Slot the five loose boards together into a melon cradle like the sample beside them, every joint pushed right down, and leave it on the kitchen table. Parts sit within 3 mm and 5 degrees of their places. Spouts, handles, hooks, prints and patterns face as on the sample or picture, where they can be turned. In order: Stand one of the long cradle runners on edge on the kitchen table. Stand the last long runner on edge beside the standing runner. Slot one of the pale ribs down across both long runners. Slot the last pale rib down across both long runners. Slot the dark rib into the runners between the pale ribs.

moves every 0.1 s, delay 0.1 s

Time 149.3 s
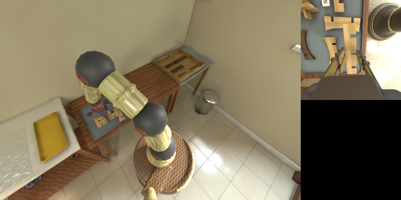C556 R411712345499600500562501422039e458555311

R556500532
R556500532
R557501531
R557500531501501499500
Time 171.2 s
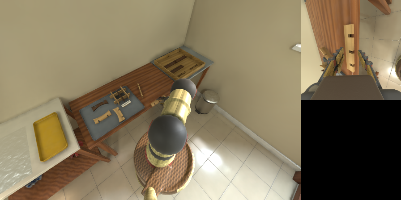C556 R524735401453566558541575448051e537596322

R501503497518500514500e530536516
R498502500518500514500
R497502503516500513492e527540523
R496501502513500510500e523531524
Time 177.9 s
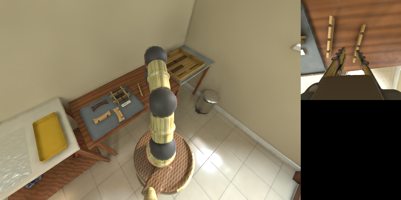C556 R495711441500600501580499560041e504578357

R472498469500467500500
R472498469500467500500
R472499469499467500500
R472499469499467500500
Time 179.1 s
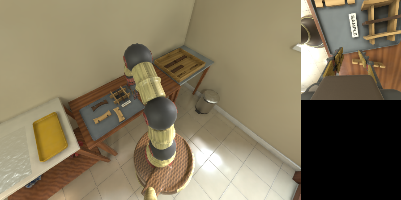C556 R459711403501600501444500583056e487564337

R474498470499467500500
R473498471500467500500
R473498471500467500500
R474499471500467500500
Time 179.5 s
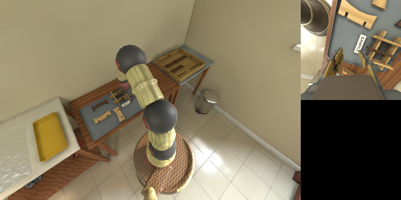C556 R445711389501600501408500540056e480561329

R474499471499467501500
R474498471499467501500
R475499472500467500500
R476501473500468500500
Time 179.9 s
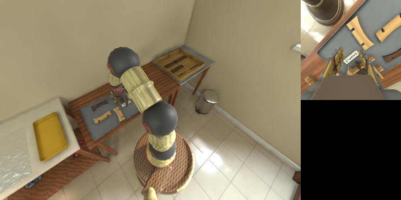C556 R434711377501600501401501490056e474560323

R477504475500470501500
R482513480499476501500
R488522486499482500500
R494529493500488500500
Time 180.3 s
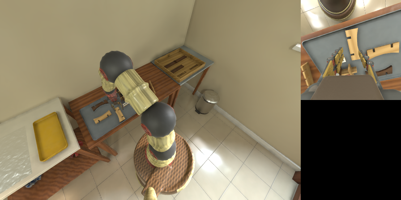C556 R426718369501600500411501454056e468563322

R498529497500493501500
R501523498500497501500
R501514500500499501500
R501506500
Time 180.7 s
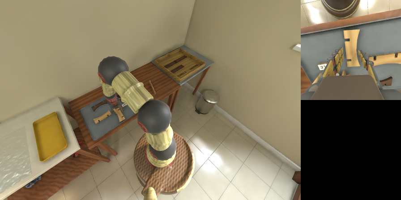C556 R425728367500600500415500448056e465569325

R501501499500500500500
hold
hold
R501504499
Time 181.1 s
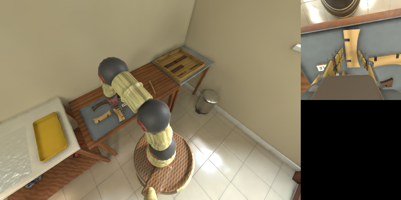C556 R425729368500600500415500447056e464570326

R500510499500499500500
R500512499
R500509500
R501504500
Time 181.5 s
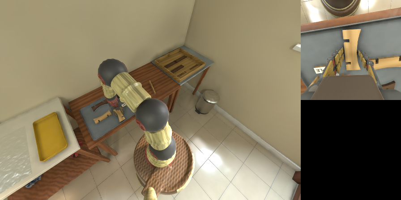C556 R425734367501600500415500447056e462574328

hold
R501498499
R501499499500500501479
hold
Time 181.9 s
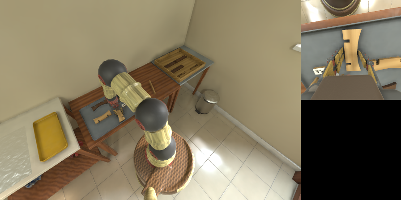C556 R425734367500600500415500447056e462574328

hold
hold
hold
hold
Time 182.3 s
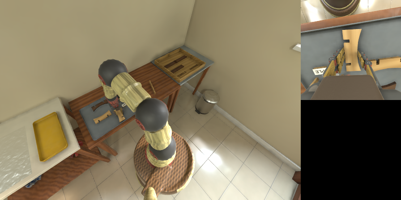C556 R425734367500600500415500447045e462574328

hold
hold
hold
hold
R500491499
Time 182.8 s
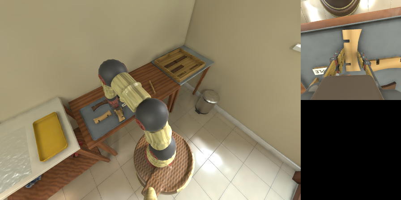C556 R425734367500600500415500447044e462574328

R501481499
R501468500500501500500
R503460500500502499500
R506458501500507499500
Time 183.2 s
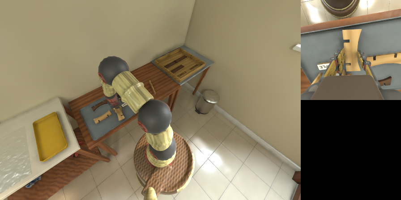C556 R425722368500600500415500448044e467566323

R510463503500514500500
R516475506499521500500
R520487508499527500500
R522495510500532500500
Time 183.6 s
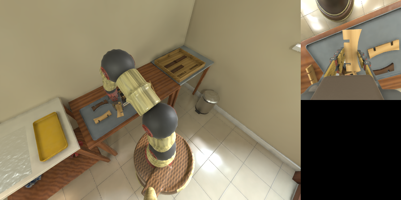C556 R430712370500600500405500470044e472559320

R524499510500534500500
R525499510500534500500
R524499510500534500500
R524499510500534499500
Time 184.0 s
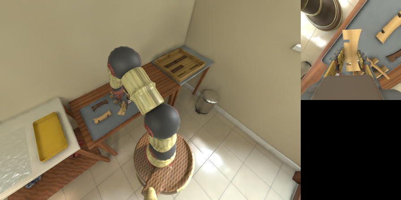C556 R441712375499600500404499528044e479558322

R524499509500534499500
R524499510500534500500
R525499510500534500500
R526499509500534500500
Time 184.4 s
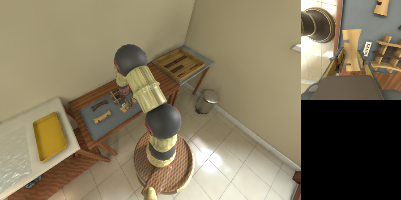C556 R450712379499600500426500567044e482558324

R525499509501534499500
R525499509500534499500
R525499510500534500500
R525499510500534500500
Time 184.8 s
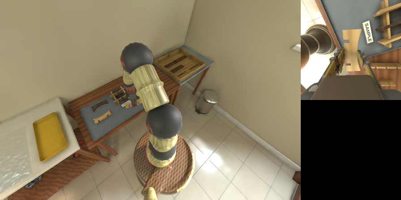C556 R461712383500600500470500595044e487558327

R525499510500534500500
R524499510500534499500
R525499509500534499500
R525498509501534500500
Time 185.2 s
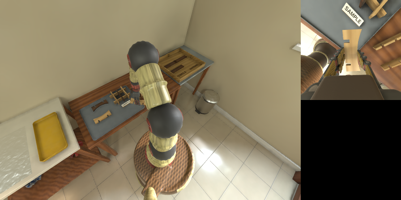C556 R472713388500600499521501598044e492558329

R525498509501534500500
R525498510500534500500
R525499510500534500500
R525499510500534499500
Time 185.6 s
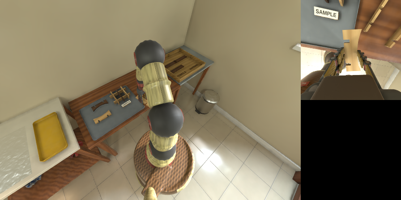C556 R484713393499600500572501569044e499558332

R525499509500534499500
R524498509500534500500
R525499509500534500500
R526499510500534500500
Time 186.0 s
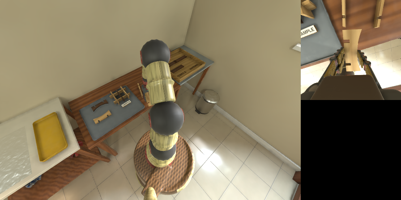C556 R495713398499600500597501524044e504559335

R525499510501534500500
R525498510501534499500
R525499509500534499500
R525499509500535500500
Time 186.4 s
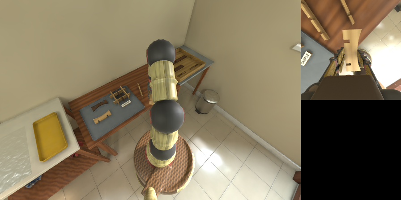C556 R506713402500600500596500472044e509561338

R525499510500534500500
R524501509500532500500
R521507508500529500500
R516517506501522500500
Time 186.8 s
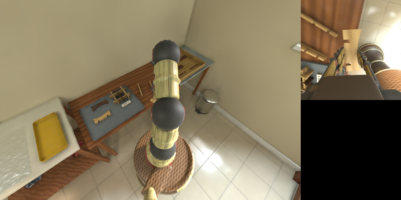C556 R515715406499600499575500434044e513562340

R511526504501515500500
R506531501500508499500
R502531500
R500524498
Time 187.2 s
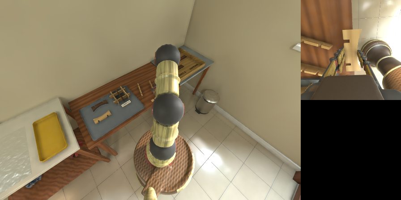C556 R519729408500600499561499421044e516573348

R500515498
R500505498
hold
hold
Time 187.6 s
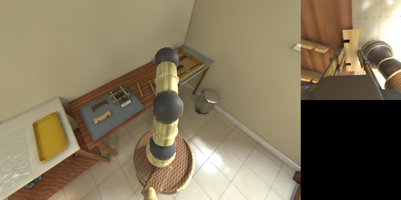C556 R519733408500600500561500421044e516575350

hold
R500501499500500501500
R500503499
R501504498500499500500
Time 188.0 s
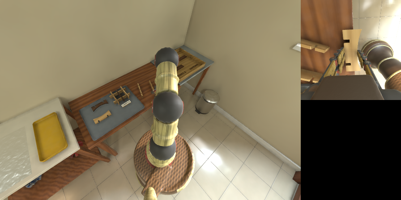C556 R519734408499600499561500421044e516576351

R501503498500499500512
hold
hold
hold
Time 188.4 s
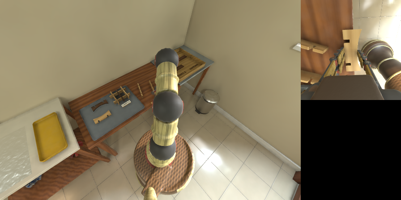C556 R519736408499600499562500421047e517577351

hold
hold
hold
hold
R500496498503500502500
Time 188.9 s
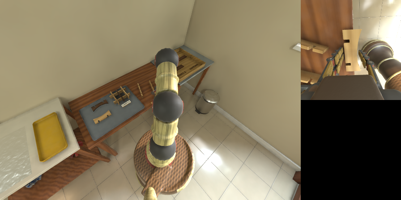C556 R519736408499600499562500421056e517577351

R500493497505500504500
R500491495508500506500
R499492494510499507500
R500495492511500508500
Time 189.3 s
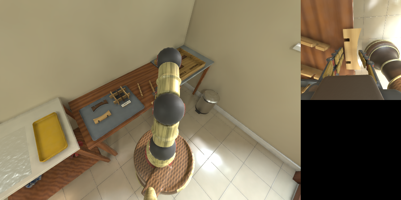C556 R519733406491599510561514422056e520573346

R500497492511500508500
R500497492511500508500
R499497492511500509500
R499497492511500509500
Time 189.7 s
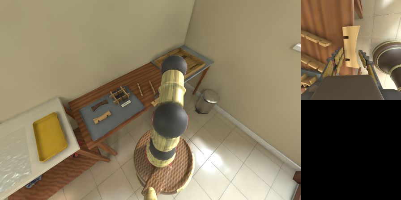C556 R518732403479594526558533426056e523577331

R499498492511500509500
R499499491512499510500
R498501491513499510500e508517479
R498502490514500511500e514512495
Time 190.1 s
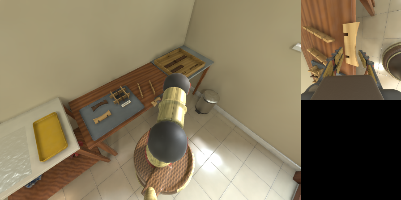C556 R518732401468586540553551433056e524584319

R498503491516500513500e519514504
R498505490517500513500e522520508
R498503490517500513500e524523512
R496503491518500514500e527528517
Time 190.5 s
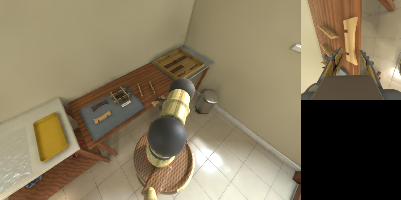C556 R517735397454567558541575448056e531591319

R495503493518500515500
R495503493518500514500e528540519
R495501493517500513492
R497501495513500511500e523534519
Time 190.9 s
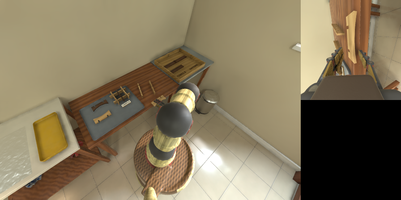C556 R515736395443538573524592470056e543605326

R497499495509500508460e519525519
R499499497505500504460e512514512
R499499498502500501460
R499498498501500500460
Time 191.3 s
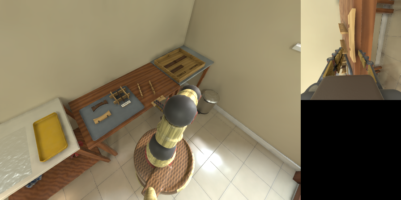C556 R514737393440524576515597481052e550616332

R499499498500500500460
R500499499500500500460
hold
hold
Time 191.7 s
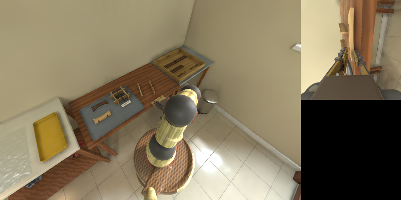C556 R514737394440524577515597481018e550616332

hold
hold
hold
hold
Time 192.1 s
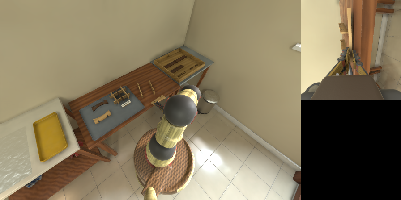C556 R514737394440524577515597481010e550616332

R500491499497500498500
R499483501493500495500
R495473505489500491500
R492466508485500489500
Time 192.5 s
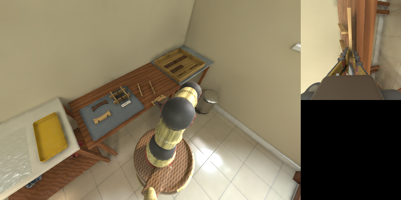C556 R513731394443536574522593472010e545602330

R487462514480500486500
R481460521475500484500
R477463526475502484500
R476472529478503486500
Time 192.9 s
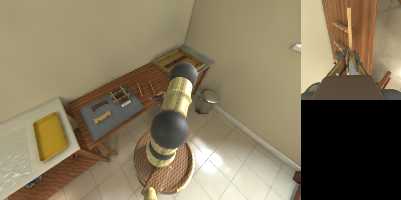C556 R507717402454566559538575446010e531577326

R476480529481503489500
R479488526485503491500
R482495522489503494500
R482497520492503495500
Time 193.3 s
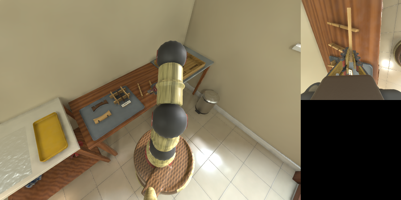C556 R498711413469586540546550426010e517559333

R482495520492503495500
R482496520492503496500
R482497520493503496500
R482497521493503496500
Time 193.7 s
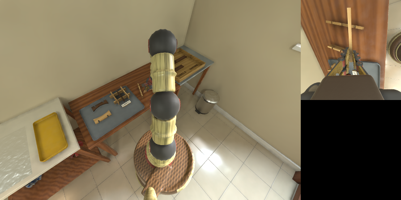C556 R489711423478593528545535418010e508556348

R482496520493504496500
R483497520493504495500
R477496527492505494500
R470497536490508493500
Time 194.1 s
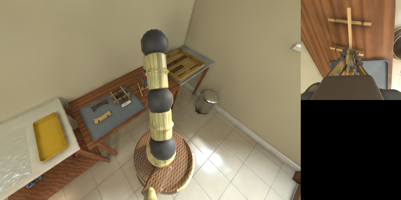C556 R482710432485597519543523413010e502559353

R467499540489509493500
R467501539490509493500
R473503530493507494500
R484505517497505497500
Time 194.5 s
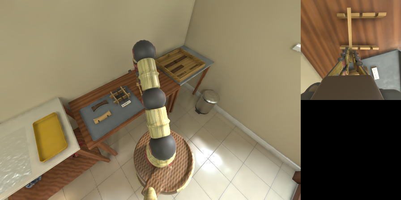C556 R468711448498600503533503406010e491575363

R493505506499502499500
R499502501
R500500499
hold
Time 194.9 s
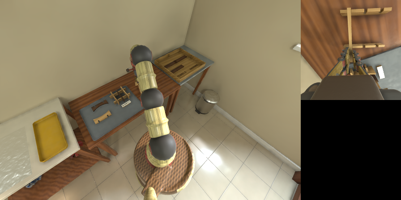C556 R465714452500600500531500405010e487583367

R500500499
hold
hold
hold
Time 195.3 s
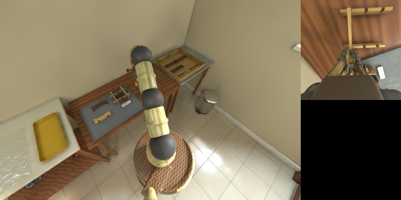C556 R465715452500600501531501405010e487583368

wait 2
R501501498498501499500
R501503498497501499500
R501504499498500499500
R501503499
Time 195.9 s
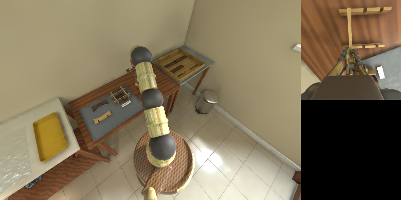C556 R465716452501600497530497405010e487586369

R500503498
R500503498500500500500
R500504498
R501506498
